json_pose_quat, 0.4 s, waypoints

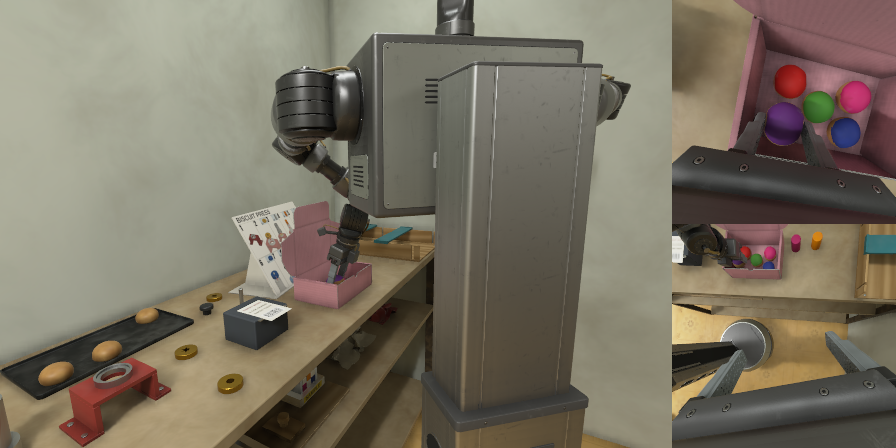R 444 -259 368, 18 38 -91, 91 -43 0, 110. L 473 146 72, 21 25 -94, 74 -67 -1, 50. Base. Camera -550 334 440, 97 -18 -18, -19 -98 -3
{"right": {"position": [0.444, -0.259, 0.368], "rotation": [0.116, -0.825, -0.523, -0.181], "gripper": 0.110}, "left": {"position": [0.473, 0.146, 0.072], "rotation": [0.072, -0.901, -0.400, -0.150], "gripper": 0.050}, "base": [0.000, 0.000, 0.000]}

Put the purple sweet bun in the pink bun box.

{"right": {"position": [0.444, -0.258, 0.368]}, "left": {"position": [0.474, 0.146, 0.030], "rotation": [0.071, -0.901, -0.401, -0.150]}}
